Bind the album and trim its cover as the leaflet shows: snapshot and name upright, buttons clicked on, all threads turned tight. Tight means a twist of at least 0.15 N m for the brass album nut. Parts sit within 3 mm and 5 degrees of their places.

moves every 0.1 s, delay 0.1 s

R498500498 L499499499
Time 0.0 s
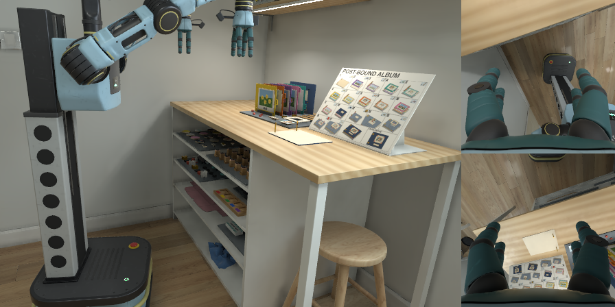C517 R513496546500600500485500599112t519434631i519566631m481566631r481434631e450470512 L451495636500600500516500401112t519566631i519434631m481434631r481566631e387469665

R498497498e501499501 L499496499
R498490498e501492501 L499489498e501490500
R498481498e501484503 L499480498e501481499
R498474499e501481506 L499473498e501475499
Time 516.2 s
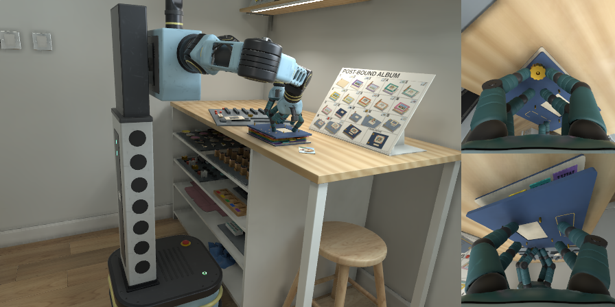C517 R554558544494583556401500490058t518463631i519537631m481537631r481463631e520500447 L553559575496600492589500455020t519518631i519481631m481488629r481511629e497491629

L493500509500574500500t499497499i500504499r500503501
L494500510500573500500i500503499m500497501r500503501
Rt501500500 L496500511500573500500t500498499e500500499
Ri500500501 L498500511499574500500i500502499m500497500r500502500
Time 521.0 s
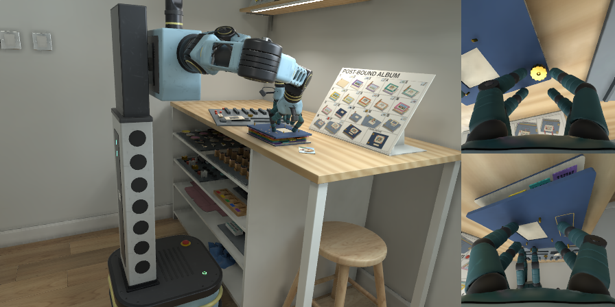C517 R554558543494583556401500490058t518463631i519537631m481537631r481463631e520500447 L559559580508600501483500598033t519525631i519476631m481476631r481524631e497482625

Rt501501500
L499500500
hold
hold
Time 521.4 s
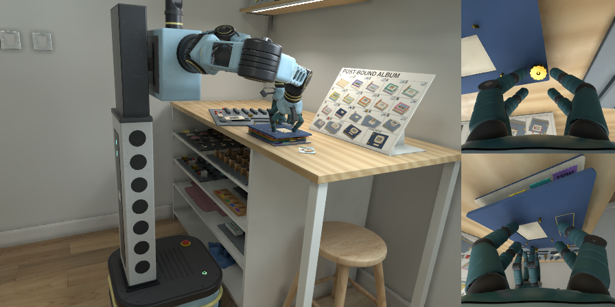C517 R554558543494583556401500489058t518463631i519537631m481537631r481463631e520500447 L559559581509600502476500597033t519525631i519476631m481476631r481524631e496481625

Rt501500500
Lt499494499i500505500m500504500r500496500
hold
Lt500495500i500505500m500505500r500496500
Lt500496500i500505500m500504500r500496500
Lt500501500i500504500m500504500r500496500
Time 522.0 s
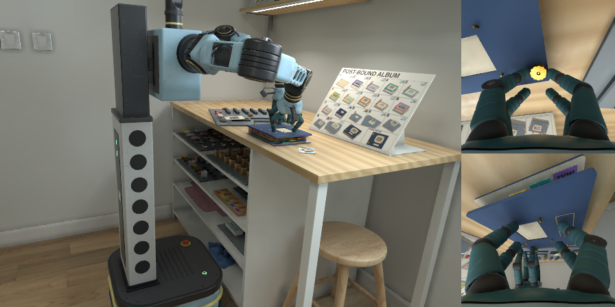C517 R554558544494583556401500489058t519463631i519537631m481537631r481463631e520500447 L559559581509600502476500597022t519519631i519481631m481480631r481520631e497481625

Li500501500m500504500r500496500
Lt500493498i500509497m500508498r500493498
Lt500482494i500525489m500522490r500478490
Lt500474488i500537478m500533480r500467480
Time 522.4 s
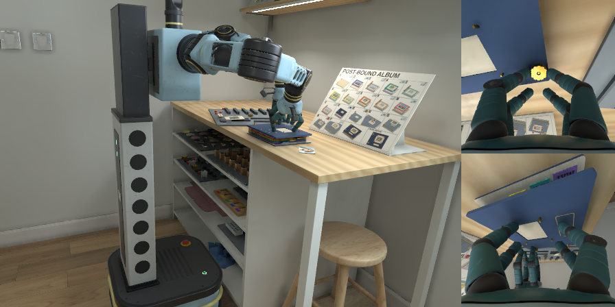C517 R554558544494583556401500489058t519463631i519537631m481537631r481463631e520500447 L559559581509600502476500597019t518518631i519483631m481490628r481510628e497481625

Lm500526483r500474483
L499500499500512501500t500478490i500533482m500518489r500482490
L500499495500532501500t500480492i500530485m500515492r500485492
L499499492500552501500t500482493i500528486m500513493r500487493
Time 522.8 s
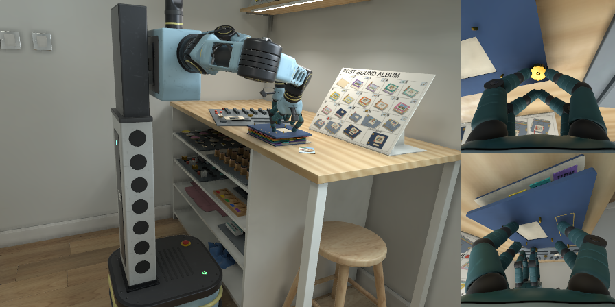C517 R554558543494583556401500489058t519463631i519537631m481537631r481463631e520500447 L559559580509600501488500599018t518517630i519483631m481495626r481505626e497482625

Ri500499501 L498499491500563500500t500483494i500526488m500511495r500489495
L496500491500568500500t500484494i500524489m500510495r500490495
L494500491500570500500t500485495i500523490m500509496r500492496
L493499492499571500500t500486495i500521491m500507497r500493497
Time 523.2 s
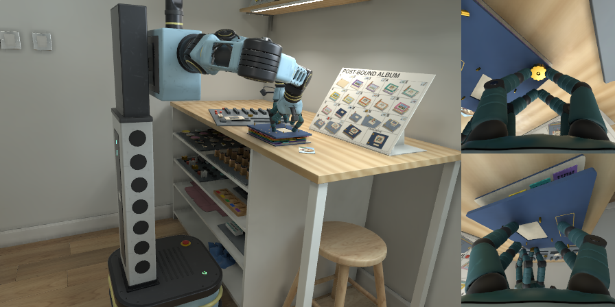C517 R554557543494583556401500489058t519463631i519537631m481537631r481463631e520500447 L558559577507600496556500583018t519518631i519483631m481494627r481506627e497486627

L491499494499571500500t500487496i500520492m500506497r500494498
L490500496499571500500t500488496i500519493m500505498r500495498
L490500497499570500500i500518493m500504498r500496498
L489500499499570500500t500489497i500517494m500503499r500497499e501506500
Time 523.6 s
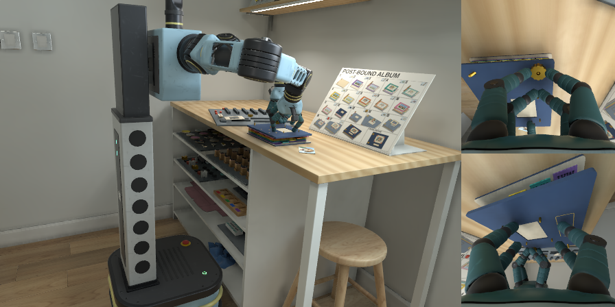C517 R554557543494583556401500489058t519463631i519537631m481537631r481463631e520500447 L555559575501600492598500519019t519518631i519483631m481494627r481506627e497489628

L489500501499571500500t500490497i500516494m500502499r500498499
L490499503499571500500t500491497i500515494m500501499r500499499
L490500505499571500500i500514495r500500499
L492500506499559500500t500492497i500513495m500499500r500501500
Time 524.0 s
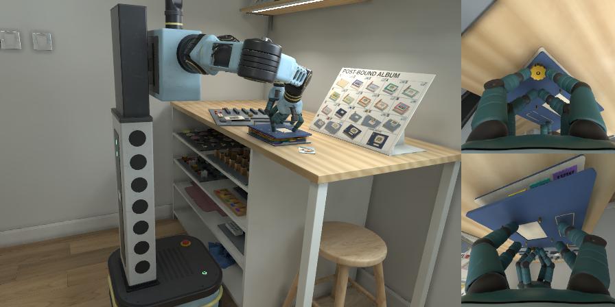C517 R554557543494583556401500489058t519463631i519537631m481537631r481463631e520500447 L552559576495600493583501444019t519518631i519482631m481493627r481507627e497491628

L495500504500538500500
Rt500501500 L497500502500519500500i500514495m500502500r500498500
Rt499500500 L499500501t500489496i500517493m500504498r500496498
Rt499500500 Li500519493m500505498r500495498
